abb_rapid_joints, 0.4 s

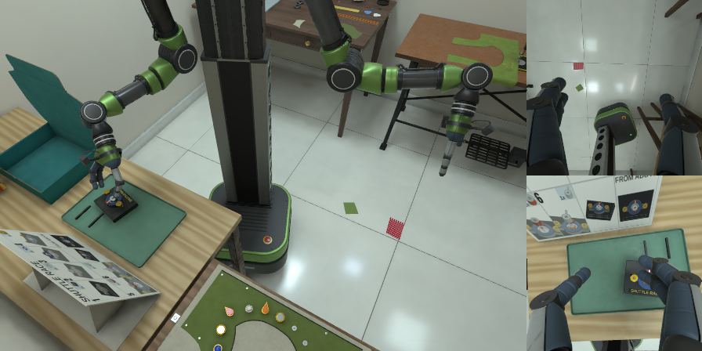R joints 36 -18 106 50 -74 60, 424 -342 187, 47 -17 -87, -42 -91 -5, 67, tips 0 -43 146, 12 41 147, -12 41 147. L joints 80 20 81 42 -102 79, 247 722 266, 7 15 -99, 89 -45 0, 126, tips 0 75 145, 12 -74 147, -12 -74 147. Torso joints 836. Base. Camera 1026 268 1022, -64 -10 -76, -13 99 -3
T_ROB_R: MoveAbsJ [35.6,-18.4,105.9,49.9,-74.4,60.3], vmax, fine, tool0;
T_ROB_R: g_MoveTo 67.0;
T_ROB_R: Set_thumb [0.0,-42.7,145.7];
T_ROB_R: Set_index [11.5,41.4,146.9];
T_ROB_R: Set_middle [-11.5,41.4,146.7];
T_ROB_L: MoveAbsJ [80.2,20.0,81.1,41.8,-102.1,78.6], vmax, fine, tool0;
T_ROB_L: g_MoveTo 126.1;
T_ROB_L: Set_thumb [0.0,75.2,145.4];
T_ROB_L: Set_index [11.5,-74.1,146.5];
T_ROB_L: Set_middle [-11.5,-74.1,146.5];
Set_torso [835.7];
Set_base [0.0,0.0,0.0];

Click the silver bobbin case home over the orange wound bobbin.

Stop;
